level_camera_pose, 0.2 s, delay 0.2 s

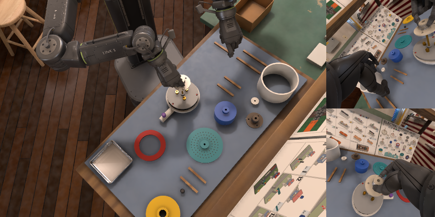R -31 873 449, 32 94 13, 38 0 -93, 11, tips 14 22 104, 13 53 105, 6 38 53, -8 36 47, -18 35 43. L 129 863 557, 3 99 -11, -27 11 96, 30, tips 13 -10 91, 13 -69 91, 5 -37 63, -8 -33 55, -18 -32 50. Base. Camera 1904, -10 92 37, 99 11 0
R492718362532594513538500407011t500500500i500500500m500500500r500500500l500500500 L532716389503599489473511596030t500500500i500500500m500500500r500500500l500500500 B500500500

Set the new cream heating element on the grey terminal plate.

R492731362532594513537500407000t502512497i502489496r500499501
